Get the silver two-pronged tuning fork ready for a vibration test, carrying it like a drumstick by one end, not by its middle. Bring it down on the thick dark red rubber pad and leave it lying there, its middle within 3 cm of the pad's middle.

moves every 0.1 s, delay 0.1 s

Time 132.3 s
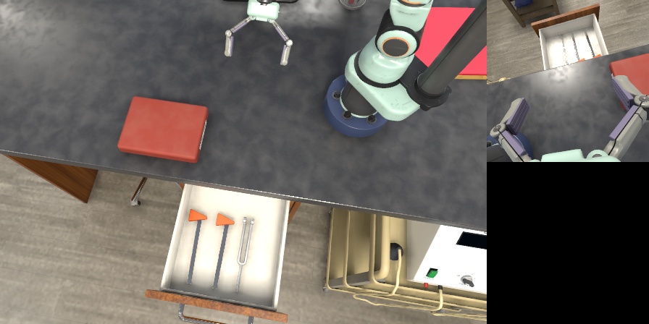C569 R505632351486569429401497517092e557558374

hold
R500502497
R499506492501500500492
R499515482502500500500
R498524471503501501492
R497532461504501501500
R496538454505501502492
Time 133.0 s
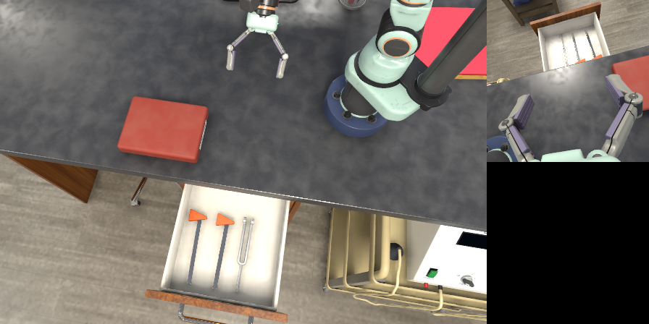C569 R504636346486570430402497517079e556558372

R496541451506501502500
R496543449506501502492
R496542448506502501500
R495542448506502501492
R495542448506502502500
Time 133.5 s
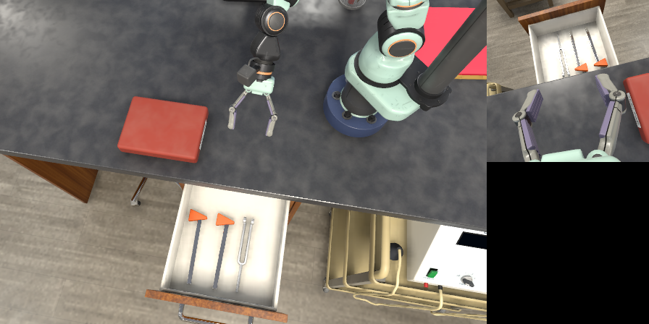C569 R502654325483575436402494518064e545561367

R495542448506501502492
R496543448506501502500
R496543448505501501493
R496543449505502501500
R495544450505502501495
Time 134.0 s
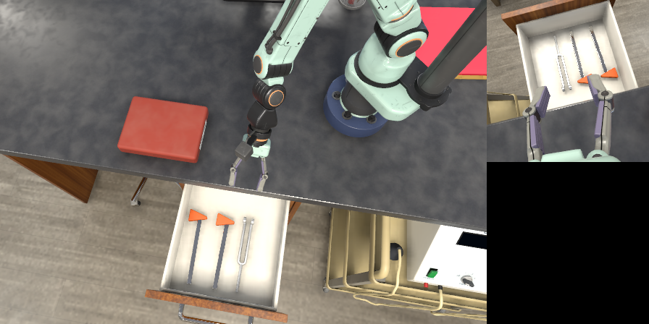C569 R501673302481580443402490519043e530572352

R495545452504501500500
R495547454503500499497
R495548457502500497500
R496549460502500496500
R496549466501499494500
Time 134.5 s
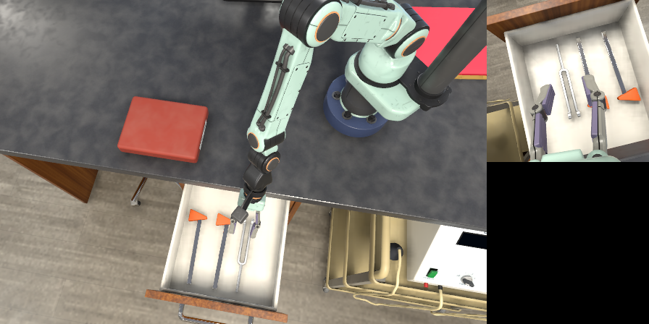C569 R499693282481584448402490519035e520589334

R496548471500498493500
R497541478499498493500
R498531485498499495500
R498518493
R499508497499500499500
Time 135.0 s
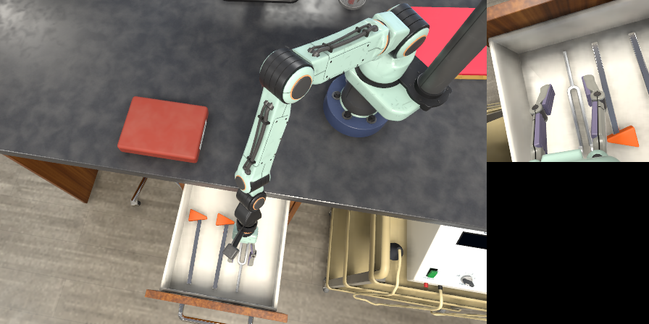C569 R498712270490585448401499517035e515610326

R499502499
hold
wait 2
R500503498
R499508496500500499497
R499516491
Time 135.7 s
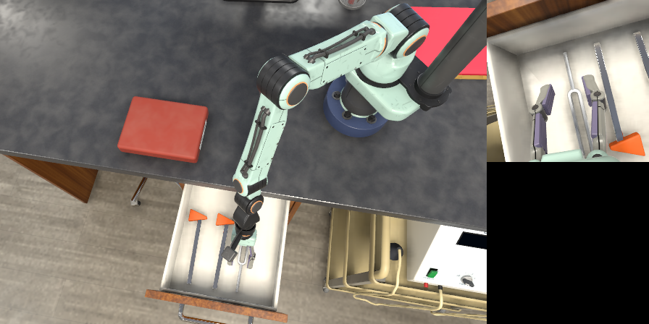C569 R497714269491585448401500517035e514612326

R499523487500500500495
R499529483500500500500
R498532481
R497530482
R498526485
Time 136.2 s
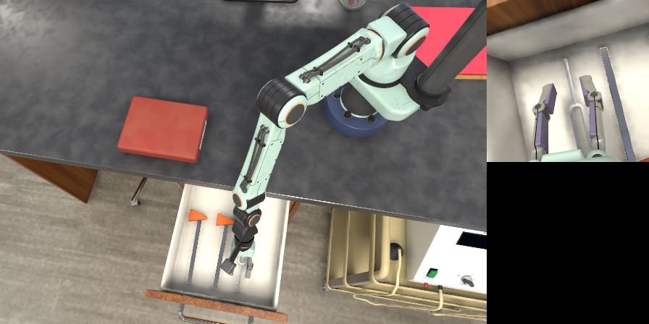C569 R497724263492585448401500516030e515624322

R498519489
R499513493
hold
R500503498
hold
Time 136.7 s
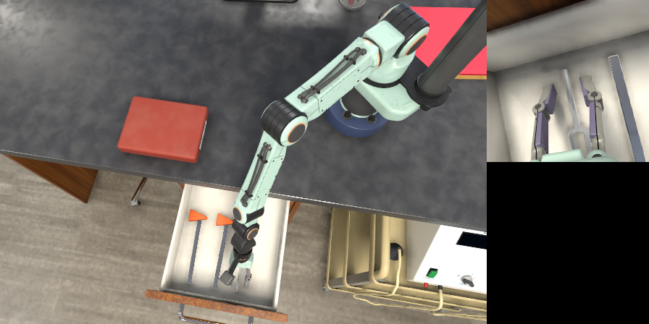C569 R496732258491585448401500517030e517634320

R500501499500500500490
R500501500500500500490
R500501500500500500490
R501501500500500500490
R501502500500500500479
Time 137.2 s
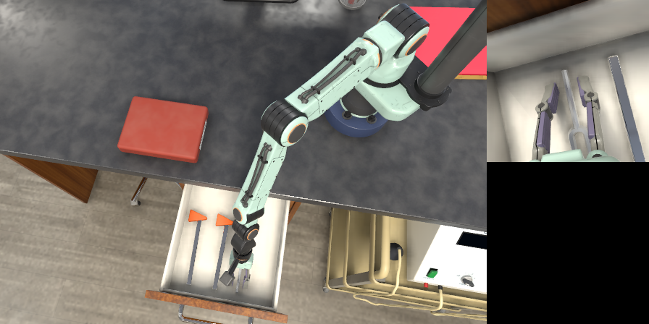C569 R496732258491585448401500517021e517634320

hold
hold
hold
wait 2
R499498500
R499493500
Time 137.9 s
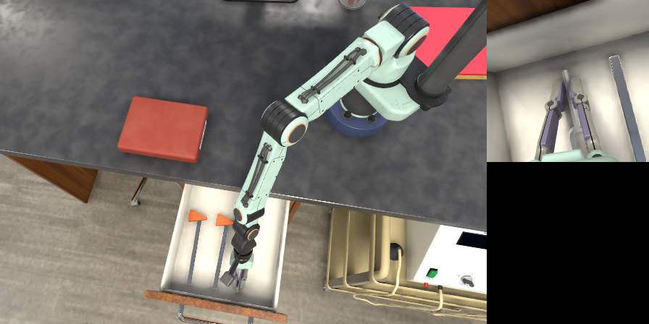C569 R496732258491585447401500517007e517634320

R499482500
R500471500
R500461500e500462501
R500456500
R500456500
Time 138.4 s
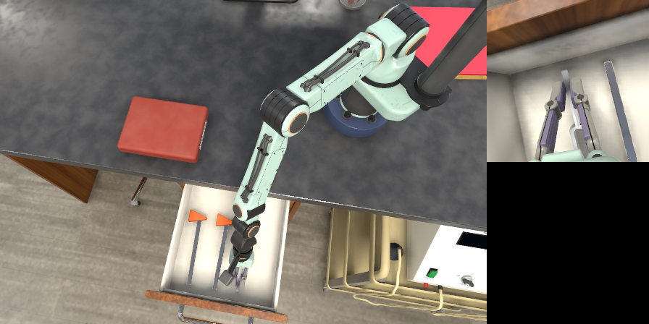C569 R496721258491585447401500517007e516626320

R500462500
R500472500
R500481500
R500490500
hold
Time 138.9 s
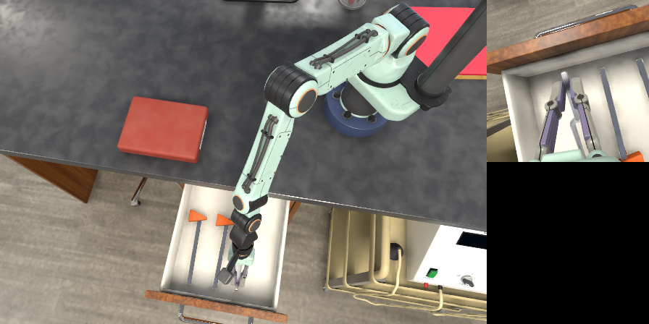C569 R496708258491585447401500517007e517612322

hold
hold
R499495501
R498489502501501500500
R497477504501502499500
R496467505501503499500
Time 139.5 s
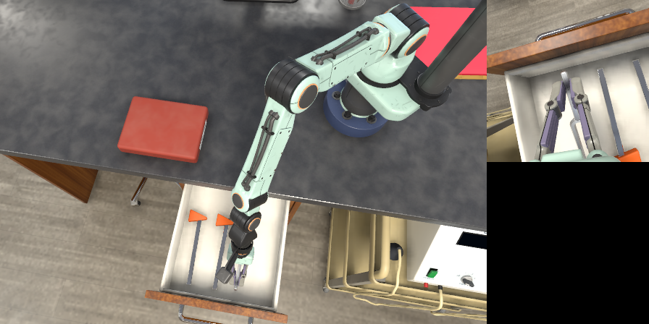C569 R495705258491585448401500517007e517610323

R494453508500504500500
R493445510500505500500
R491439512500506500500
R489438514501507500500
R485440520501508500500
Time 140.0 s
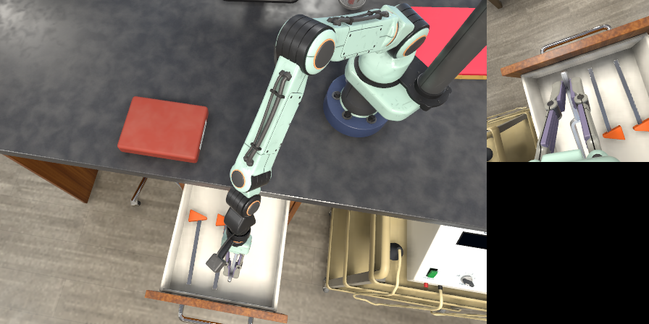C569 R493683262488585449403500524007e520594329

R481445526501510499500
R474454535501512499500e514469525
R469464542502514499500
R465476549502516499500
R463486552502517499500
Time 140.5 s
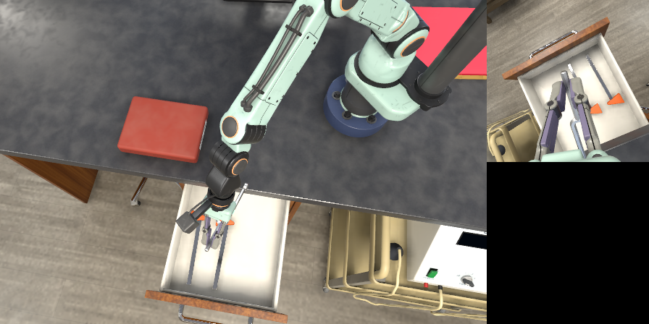C569 R482662276480586453409501540007e527579340

R461494554502517499500
R461498555502517499500
R461500556502518500500
R461500556501518501500
R461501556501518501500
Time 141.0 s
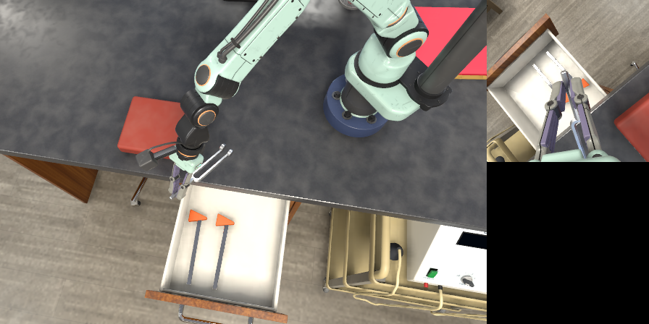C569 R465660300470587462422500563007e526576350

R461501555500517501500
R461501555500517501500
R461501555500517501500
R462502554499517502500
R464503551499516502500
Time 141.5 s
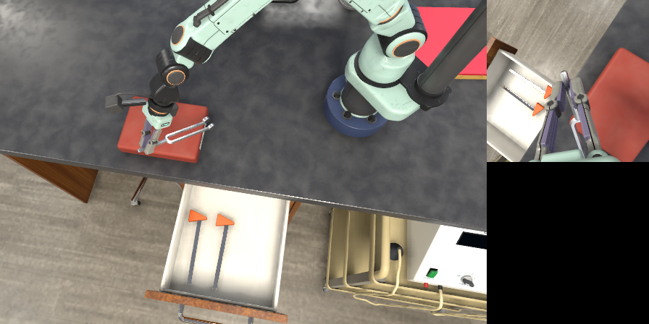C569 R448660324459587471441499581007e521578358

R468506546499514502500
R473509539499512502500
R481516528499509502500
R488522517
R493527507500503500500
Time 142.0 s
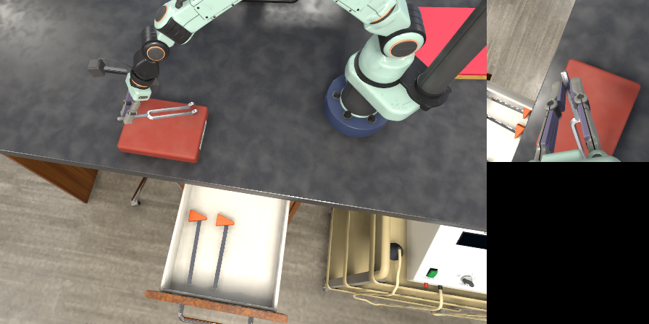C569 R436664341452585478457500590007e516584364

R494528501
R494528497
R494528496
R494527497
R495526498
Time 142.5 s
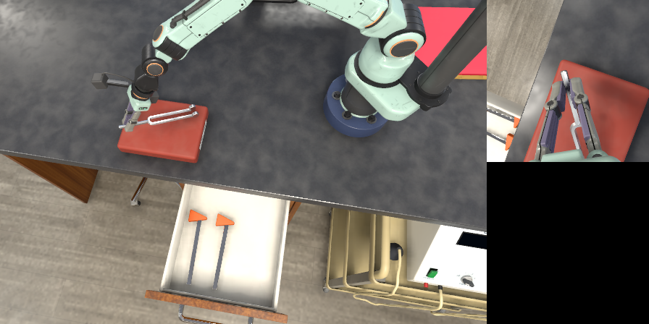C569 R433677341452585479459500591007e510592364

R496524498
R497522498
R498519499
R499515499
R500510500
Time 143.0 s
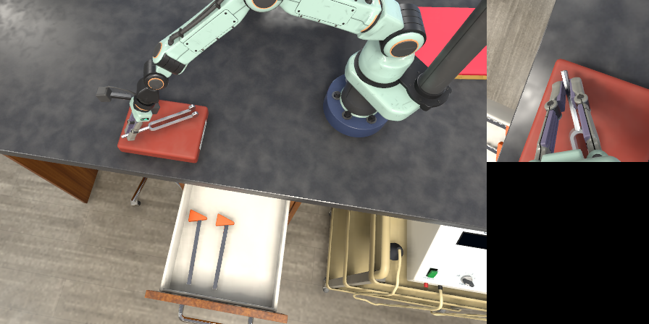C569 R431687341452585479459500591007e506600363

hold
hold
R500501500
hold
R500501500500500500527
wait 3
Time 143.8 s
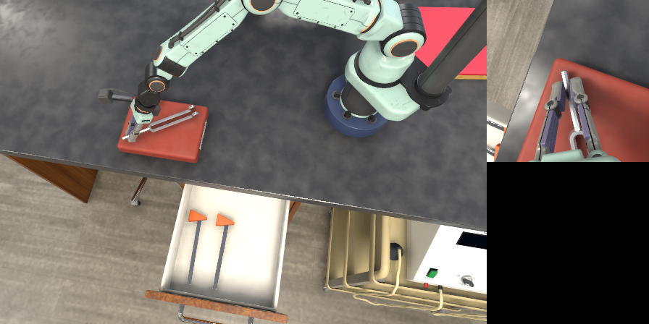C569 R431688341452585479459500591009e506601363

hold
hold
R501500500
R503496501
R505491502
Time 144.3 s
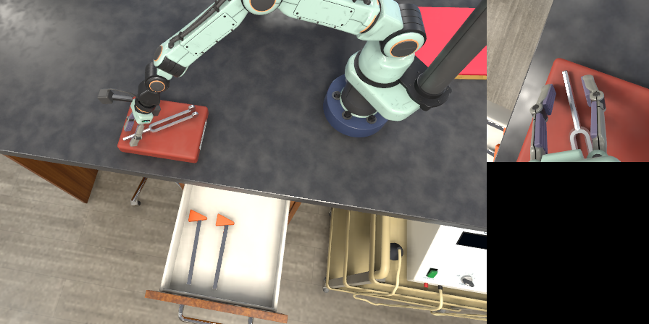C569 R431688341452585478459500591034e506601363

R509481504
R513472506500500500526
R516462508
R517455508500500500540
R516453507500500500540
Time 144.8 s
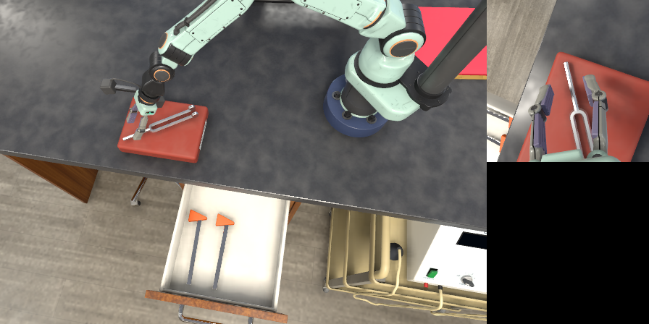C569 R436679343452585478459500591044e510592365

R514457506500500500532
R510467505
R507478503
hold
R501496500
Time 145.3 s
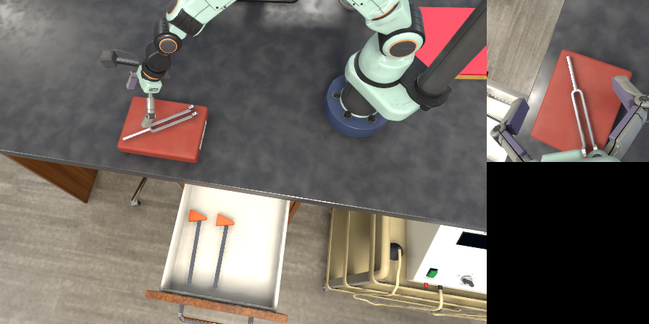C569 R441662345451585478459500591092e519580367

R500499500
hold
hold
hold
hold
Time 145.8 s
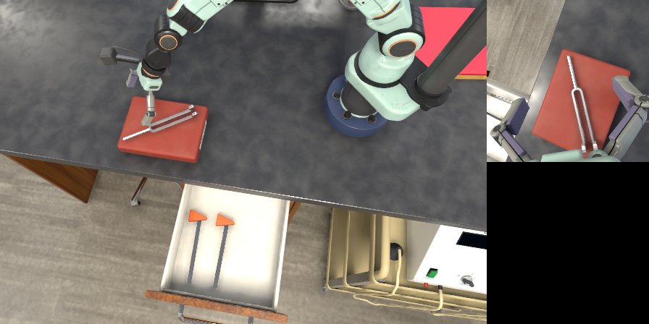C569 R442661345452585478459500591092e520579367

hold
hold
hold
hold
hold
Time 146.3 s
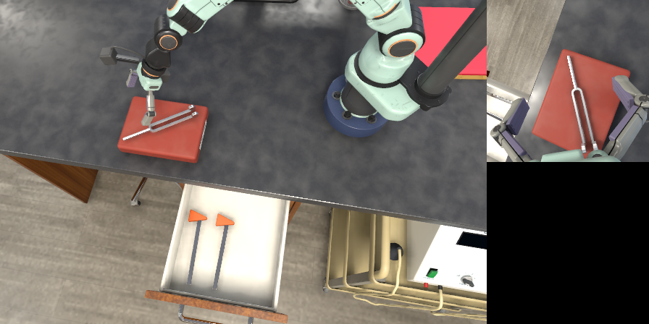C569 R442661345452585478459500591092e520579367

done
